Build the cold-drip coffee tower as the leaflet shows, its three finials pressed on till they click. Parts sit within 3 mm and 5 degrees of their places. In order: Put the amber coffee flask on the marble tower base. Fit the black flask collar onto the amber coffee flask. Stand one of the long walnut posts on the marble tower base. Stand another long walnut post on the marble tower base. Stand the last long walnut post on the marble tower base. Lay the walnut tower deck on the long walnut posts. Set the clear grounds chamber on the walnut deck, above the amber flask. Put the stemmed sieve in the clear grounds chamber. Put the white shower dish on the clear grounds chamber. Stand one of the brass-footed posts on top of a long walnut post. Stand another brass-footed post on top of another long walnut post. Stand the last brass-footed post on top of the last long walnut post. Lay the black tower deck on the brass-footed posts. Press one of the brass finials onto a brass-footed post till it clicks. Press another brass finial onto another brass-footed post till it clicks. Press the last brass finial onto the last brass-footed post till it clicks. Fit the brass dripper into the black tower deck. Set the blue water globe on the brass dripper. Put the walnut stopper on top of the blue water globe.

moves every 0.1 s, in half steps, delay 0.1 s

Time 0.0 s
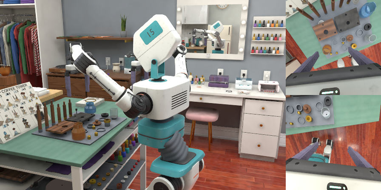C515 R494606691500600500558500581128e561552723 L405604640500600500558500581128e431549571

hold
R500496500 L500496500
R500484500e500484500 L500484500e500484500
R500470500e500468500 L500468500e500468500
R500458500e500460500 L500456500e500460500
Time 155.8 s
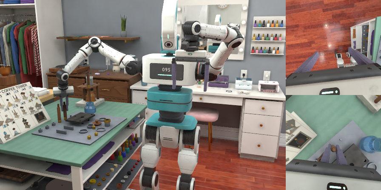C515 R365649699491596528595500531021e419538714 L551577550500600500405500532128e610522595

R500470500
R501460502
R498454507
R492448530500498500500
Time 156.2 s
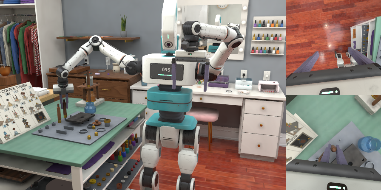C515 R364645699491596528595500531021e421535715 L551577550500600500405500532128e610522595

R483442555500494500500
R481442572500494500500
R482446582500494500500
R486450587502492499500
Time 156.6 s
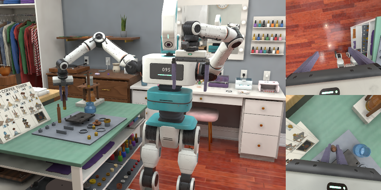C515 R362633707490596527594500534021e427530720 L551577550500600500405500532128e610522595

R487454591502492499500e529488528
R490456592500494500500
R494456593501492502500
R500460593503492501500
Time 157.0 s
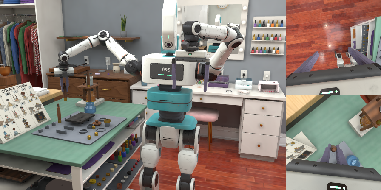C515 R358621730489596526592500539021e434528728 L551577550500600500405500532128e610522595

R504462596502494499500
R506464595502494499500
R510464596502492499500
R516466594502492499500
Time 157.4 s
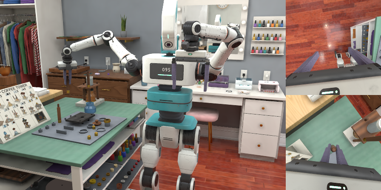C515 R358613748487596526590500544021e440529736 L552577550500600500405500532128e610522595

R520468595500492500500
R523470596500494500500e526508525
R526472595503494501500
R530474593503492501500
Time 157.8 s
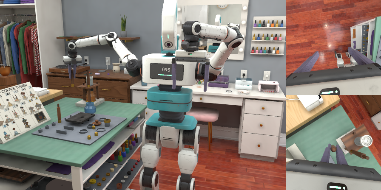C515 R363605772485596524587500550021e446531744 L551577550500600500405500532128e610522595

R535476594502494499500
R537482589500494500500
R537490582500494500500
R532498567502494499500
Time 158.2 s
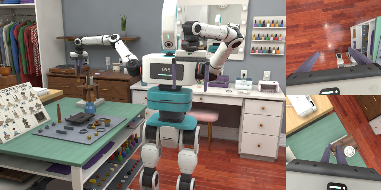C515 R369600790484596524584500554021e451536750 L552577550500600500405500532128e610522595

R526506550
R516512528502498499500
R506514511
R501510502
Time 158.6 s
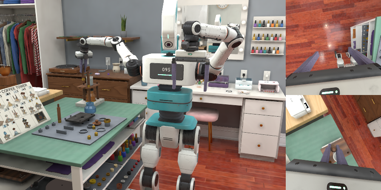C515 R376601804483596524582500558021e454540753 L551577550500600500405500532128e610522595

hold
hold
hold
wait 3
R500506500
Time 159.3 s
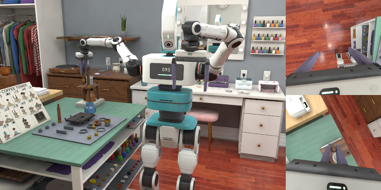C515 R376602805483596524582500558021e454540754 L551577550500600500405500532128e610522595

R498514501e497500499
R498516501
R500512500
R500510500
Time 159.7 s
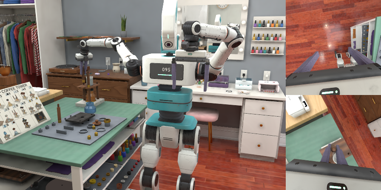C515 R375605805483596524582500558021e453541754 L551577550500600500405500532128e610522595

R500512500
R500516500
R500516500
R500514500
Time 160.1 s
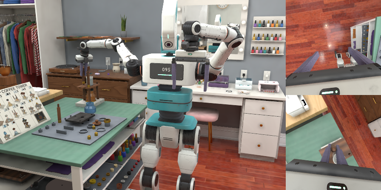C515 R375608805483596524582500558021e454542754 L551577550500600500405500532128e610522595

R502510499
hold
R500500500
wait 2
R500500500500500500511
